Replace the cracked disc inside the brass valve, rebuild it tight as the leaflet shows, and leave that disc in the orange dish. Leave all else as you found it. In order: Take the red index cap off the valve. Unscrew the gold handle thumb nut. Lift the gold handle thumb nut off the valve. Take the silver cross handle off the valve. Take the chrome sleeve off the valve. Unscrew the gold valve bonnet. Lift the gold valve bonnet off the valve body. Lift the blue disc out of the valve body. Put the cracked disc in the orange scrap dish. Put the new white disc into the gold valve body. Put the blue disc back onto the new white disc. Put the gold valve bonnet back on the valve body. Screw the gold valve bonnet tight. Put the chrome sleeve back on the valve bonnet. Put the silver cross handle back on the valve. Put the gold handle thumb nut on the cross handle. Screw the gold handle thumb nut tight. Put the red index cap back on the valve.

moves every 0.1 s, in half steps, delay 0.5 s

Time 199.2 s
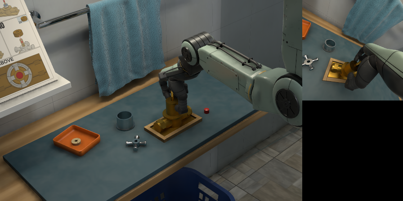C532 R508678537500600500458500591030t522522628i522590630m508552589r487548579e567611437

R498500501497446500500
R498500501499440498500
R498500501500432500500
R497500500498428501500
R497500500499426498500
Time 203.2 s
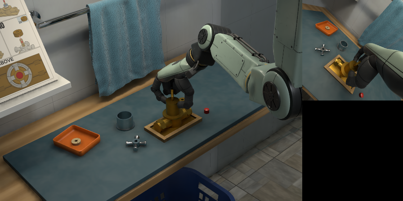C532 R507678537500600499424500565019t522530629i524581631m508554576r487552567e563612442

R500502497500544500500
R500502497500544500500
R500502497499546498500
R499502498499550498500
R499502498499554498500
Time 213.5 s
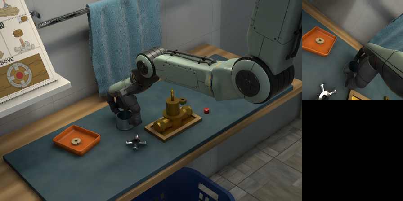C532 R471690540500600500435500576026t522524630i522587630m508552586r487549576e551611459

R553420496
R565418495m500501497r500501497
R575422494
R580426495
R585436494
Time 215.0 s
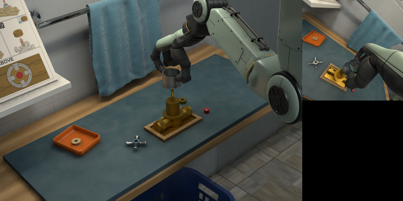C532 R507656537499600500435500576026t522525629i522587630m508553576r487551568e564612439

R500502500
hold
hold
R500502497
R499504496
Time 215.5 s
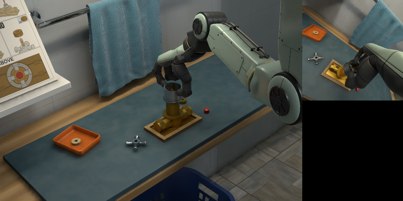C532 R507666537500600500435500576026t522525629i522587630m508553576r487551568e565612439

R498506497
R499508498
R500508500
R500508500
R500508500
R500508500
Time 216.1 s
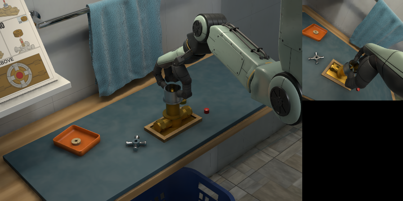C532 R507667537500600500435500576026t522525629i522587630m508553576r487551568e565612438

hold
hold
hold
R500514500
R500528500
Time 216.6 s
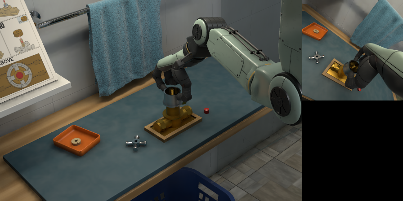C532 R507670537500600500435500576026t522525629i522587630m508553576r487551568e565612438

R500532500
R500530500
R500522500
R500512500t500505499i501494499m500501500r500501500
R500506500t500502500i500498500m500501500r500501500
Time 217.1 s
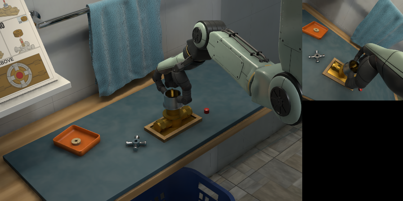C532 R507672537500600500435500576026t522525629i522587630m508553576r487551568e565612438

Rt500499500i500500499m500499500r500499500
R500502500i500501500m500499500r500499500
Rt500499500
Rt500499500i500501501
Rt499497503i499503504
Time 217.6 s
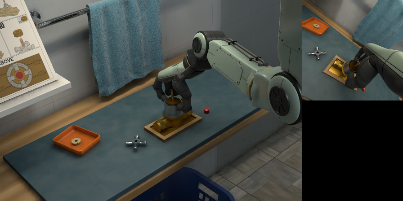C532 R507679537500600500435500576027t522525629i522588630m508554576r487551568e565612439

Rt498492510i498504509m500500504r500499503
Rt496493509i498505509m500500507r500499506
Rt496497505i499503505m500498509r500499508
Rm500500507r500499507
R500492500m500500506r500499505
R500476500t502500500r500499503
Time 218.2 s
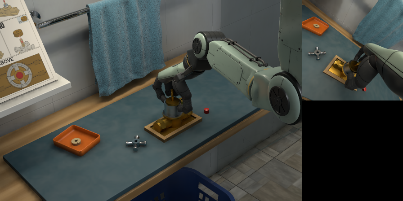C532 R507679537500600500435500576032t522521631i522592633m508553576r487551568e565612439

R502454499r500500502
R502436499
R499434498t502504494i501497494
R497444500t503507490i502493490
R489468493t502509492i502491492
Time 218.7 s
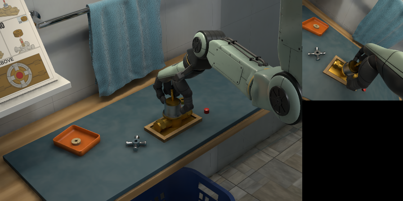C532 R507677537500600500435500576038t518517639i520596640m508552588r487548578e565612439

R476494483499498498500t501503496i501496496
R462516469t500502499i500497499
R449536459500496500500
R440550453t500501500
R437556450500496503500t500502500
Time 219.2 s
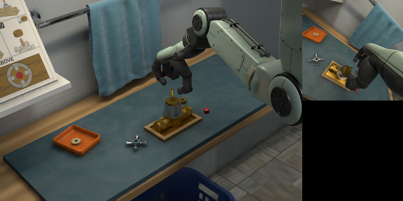C532 R507662536500600500435500576029t522522631i522590632m508552589r487548580e565612438

R440558450500494503500t500502499i500498499
R443558454t500501500i500499500
R452548462
R466536473501498502500
R479522483i500501500
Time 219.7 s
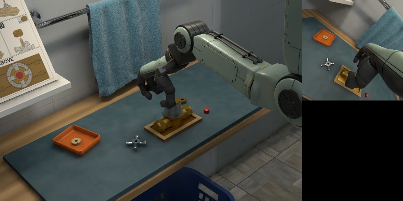C532 R494670526501600500433501574024t522526629i522585630m508552589r487548580e568611438

R487512490498498501500
R493506495
hold
hold
hold
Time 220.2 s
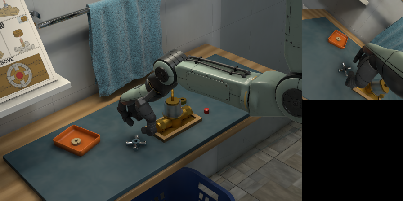C532 R481683516501600500431500572022t522527629i522584630m508552589r487548580e569612440

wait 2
R500512500500502500500
R499524498500504500500
R499536498500504500500
R500540500
R500534500
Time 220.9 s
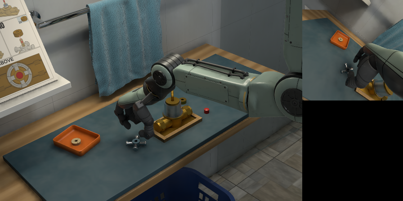C532 R480684515500600500431500572022t522527629i522585630m508552589r487548580e568612441

R500524500t500502499i500499500
R500514500t500505499i500495500
R500508500t500505500
Ri500495500
Ri500495500
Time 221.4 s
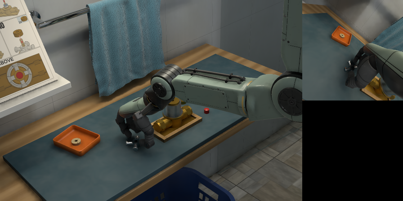C532 R480693515500600499432501574022t522527629i522585630m508552589r487548580e567612442

Rt500501500i500495500
Rt500502500i500495500
Rt500503500i500495500
Rt500504500i500501500
Rt500500499i500499500
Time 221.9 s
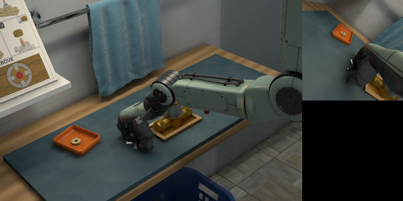C532 R480696515500600500432500574014t522532629i523579630m508552589r487548580e566612443

Rt501501499i501497499r500500499
R498498501t501504498i501493497m500500497r500500496
R500486500t501506498i501492497m500500496
R501468502500502500500i501495498m500500496r500500496
R507448505500506500500t500504499i500497499m500500496r500500497
R514434512500512500500t500503499m500500496r500500497
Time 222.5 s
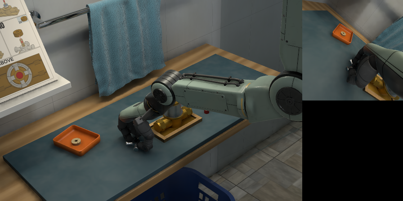C532 R480696515500600500432500574009t522535629i524575631m508552589r487548580e566612443

R526428520500522500500i501496498m500500496r500500497
R534430527500530500500t500504498i501495498m500500496r500501497
R539434533500534500500t500505498i501494498m500500496r500501497
R544442536499538498500t500506498i501493497m500501497r500501497
R548448538500540497500m500501498
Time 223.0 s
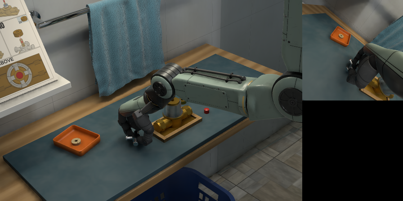C532 R480689515500600500434500575007t522536628i524573630m508552584r487549574e568612442

R549454540500542497500t501506497m500501498r499501498
R551460541500544497500m500501499r499502499
R549464540502544499500
R545474538502540499500
R540488532499534498500
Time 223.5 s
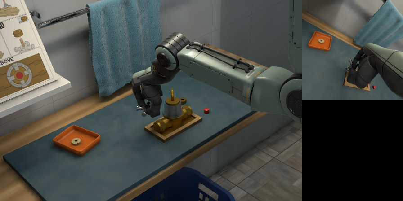C532 R490670523499600499458500591007t522536629i524573631m508553577r487550569e570611439

R527502522499522498500
R512512511500512497500
R504514505
R501510502
R500506500
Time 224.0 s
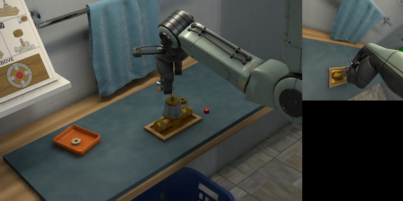C532 R504660534499600500496500600007t522537628i524573631m508554576r486552567e567612440

hold
hold
hold
R500500500
R500504500
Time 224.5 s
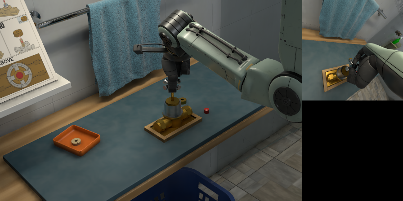C532 R508662537500600499508501600007t522537628i524573631m508554576r486552568e566612442

R500506500
R500506500
R500508500
R500508500
R500508500
R500508500
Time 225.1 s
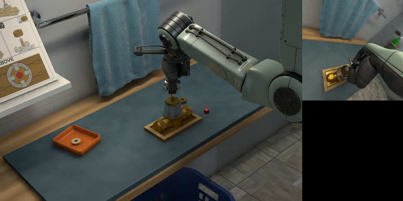C532 R508663537500600500508500600007t522537628i524573631m508554576r486552568e566612442

Rt500505498i501492496
hold
hold
R500512500
R500526500
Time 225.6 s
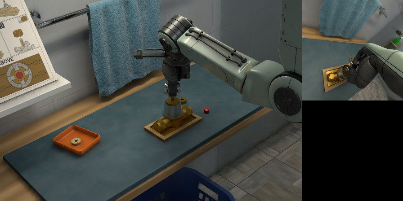C532 R508665537500600500508500600007t522537628i524573631m508554576r486552567e566612442

R500528500
R500526500
R500518500
R500510500t500504499i501494497
R500506500t500501499i500498499
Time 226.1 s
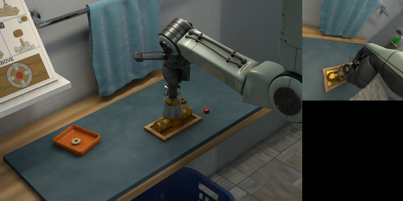C532 R508667537500600500508500600007t522537628i524573631m508554576r486552567e566612441

Rt500500499i500501500
Rt500499500
hold
Rt500498500i500501500
Rt500497500i499503500
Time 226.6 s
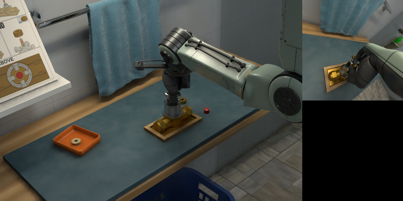C532 R508673537500600500508500600008t522537628i524573631m508554576r486552568e566612442

Rt500492501i499509499m500499504r500499503
Rt500491500i499510499m500500507r500499506
Rt500495500i499507500m500500507r500499506
Rt500500499m500500507r500499506
R500488500t500502500m500499506r501499505
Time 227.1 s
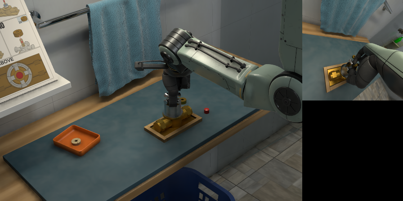C532 R508673537500600500508500600011t522534628i524575631m508554576r486552568e566612442

R500470500m500499505r501498505
R500450500
R500436500i500499500
R502446509500494500500
R506468521500486500500t501503499i501497499m500500499r500500499
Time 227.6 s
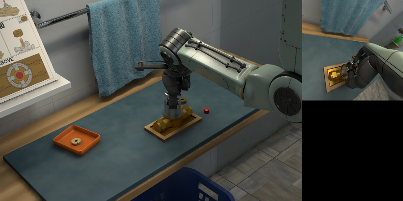C532 R508673537500600500508500600023t522527628i522585630m508553586r486550576e566612442

R511496537500474500500t500502500i500498500m499500500r499500500
R513520551500464500500t500502500i500498500
R516538559500460500500t500499500i500501500m500500501r500500501
R517550560500458500500t500499500i500501500
R517554560500458500500
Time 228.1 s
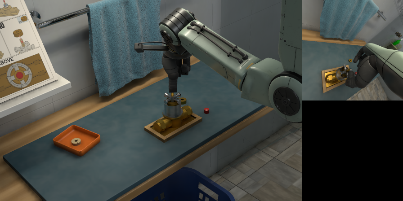C532 R508660538500600500504500600021t522528629i522584630m508552589r487548580e566612442

R516556559501460502500
R516558556503462500500t500501500
R517556553503464500500
R512546544501470502500
R509534531501478502500
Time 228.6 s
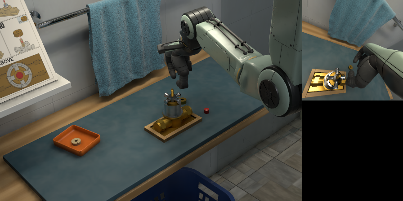C532 R512668553500600499469501595020t522529628i523583630m508552590r487548580e561612446

R505522519502486499500
R503512510502492499500
R501506504
hold
hold
